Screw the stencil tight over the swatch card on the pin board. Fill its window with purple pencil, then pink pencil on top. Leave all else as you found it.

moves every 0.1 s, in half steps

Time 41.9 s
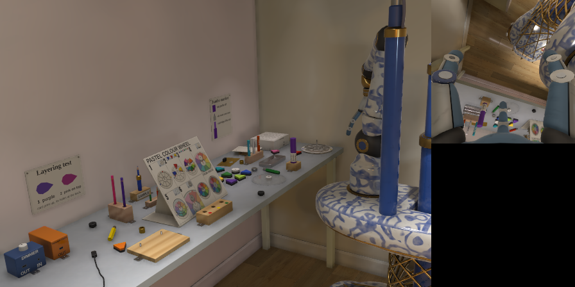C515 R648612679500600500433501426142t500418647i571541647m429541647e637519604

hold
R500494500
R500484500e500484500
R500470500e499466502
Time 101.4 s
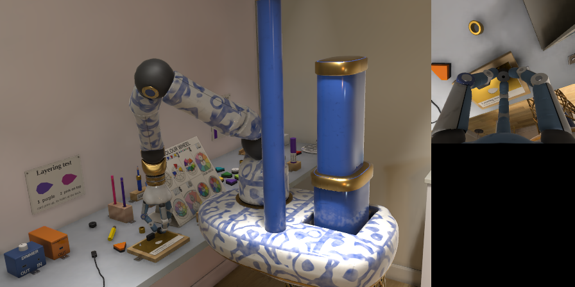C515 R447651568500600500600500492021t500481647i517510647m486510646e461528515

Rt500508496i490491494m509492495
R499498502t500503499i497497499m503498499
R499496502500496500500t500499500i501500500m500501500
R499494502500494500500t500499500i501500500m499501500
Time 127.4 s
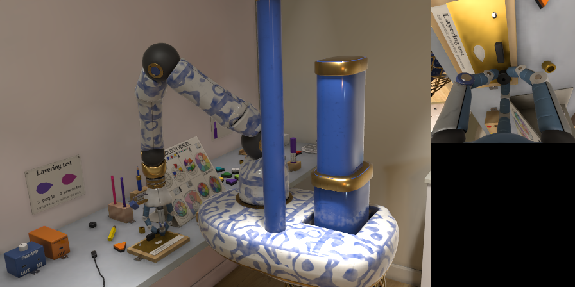C515 R447653568501600500475500597019t500483645i517506645m487512645e464520531

R500498500500534500500
R499498502502534501500i465490476m523475479
R497498501502534501500
R498498499500534500500
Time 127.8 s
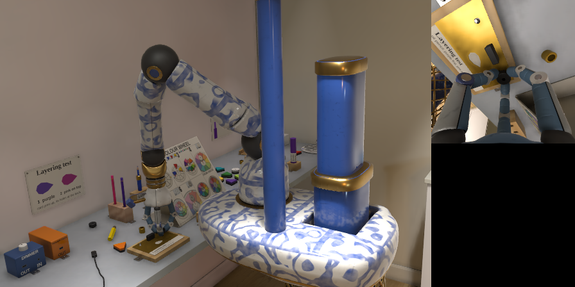C515 R447653568501600500500500600019t500483645i518506645m488512645e463521529

R499498502500532500500t501524486i464492476m522474479e497508483
R499498502500522500500
Rt501524486i463492476m521473479
hold
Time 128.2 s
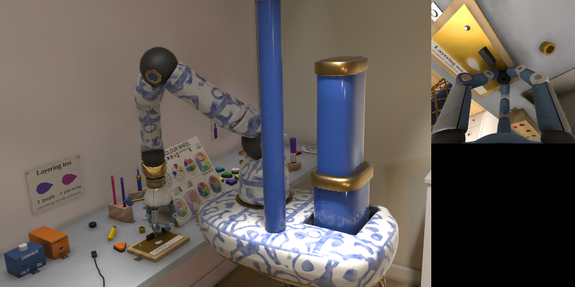C515 R447653568501600500516500599019t500483645i517506645m488512645e463522527

hold
Rt501513494i480493490m513486491
Rt500501500i500499500m501500500
Rt500499500i501500500m499500500
Rt500499500i501502500m499500500
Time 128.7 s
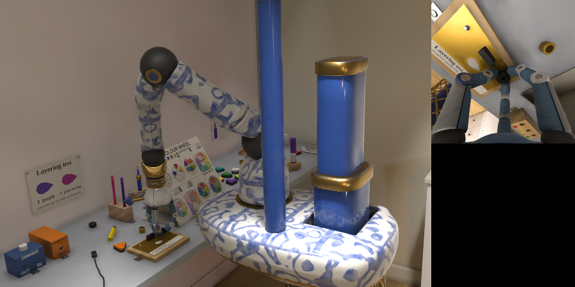C515 R447653569501600500516500599023t500481646i520505646m486513646e463522527

Rt500499499m498500499
R500498500
Ri500501500
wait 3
R500496500
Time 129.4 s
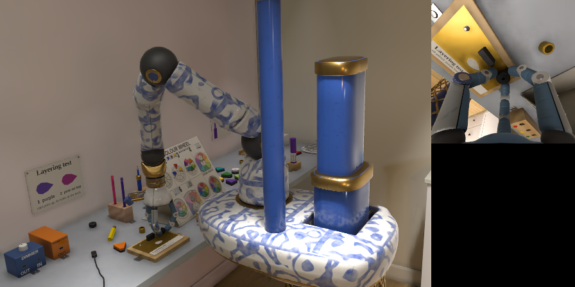C515 R447652569501600500516500599025t500480646i520507646m485514645e463522527

R500494500
hold
R500498500t500501499
hold
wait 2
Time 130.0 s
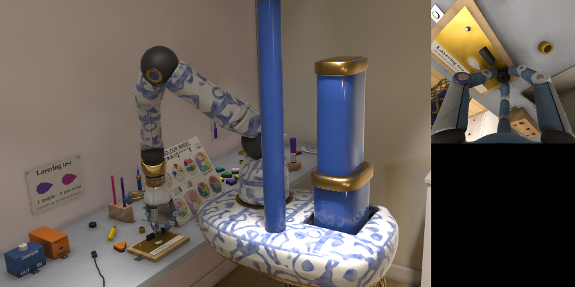C515 R446652569501600500516500599025t500480645i520507646m485514645e464521527

R500500500500486500500
R500502500500468500500
R500502500500442500500
R502502501500420500500t500500501
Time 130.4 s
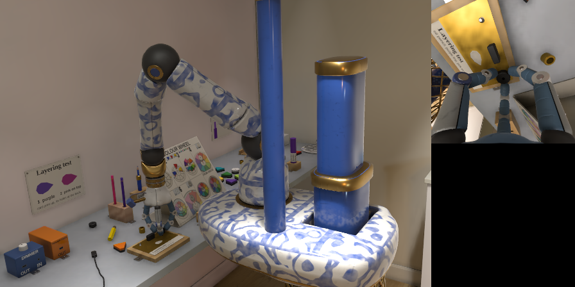C515 R446652568501600500482500598025t500480645i520507646m484513645e464520529

R502502501498414499500
R500502500498422499500m502500500e504492526
R498502499500452500500m501500500
hold
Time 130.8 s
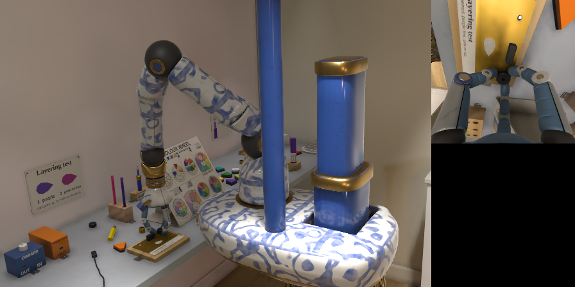C515 R446653568501600500440500580025t500480646i520508646m484513645e465518535

Rm501500500
hold
Rt500501501i497502501m496498502
Rt500503501i495501501
R500500500500502500500
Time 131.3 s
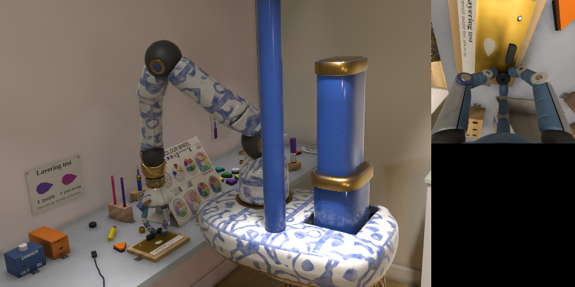C515 R446653568501600500440500580025t500481647i518508647m481512647e465518535

R502500501500504500500t500501500i499501500m500499500
R501500503500508500500t500510495i487494493m514492493
R501502503500510500500t500519489i475487483m526485484
R500500500500514500500t500526484i467482475m531482477
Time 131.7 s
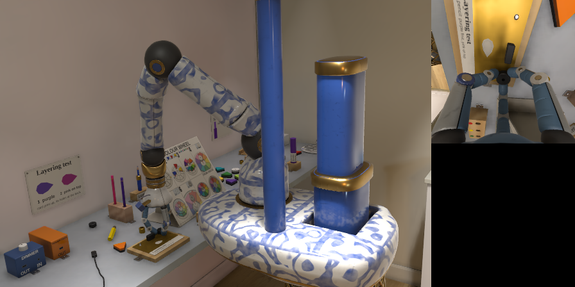C515 R446653568501600500446500584020t500483646i516507646m484510645e465518535

R500498500500522500500m529483479
R499498502500528500500t500522487i470485479m526484482
R499498502500530500500t500517491i476489486m519486488
R500498500500530500500t500518490i474490484m519485487
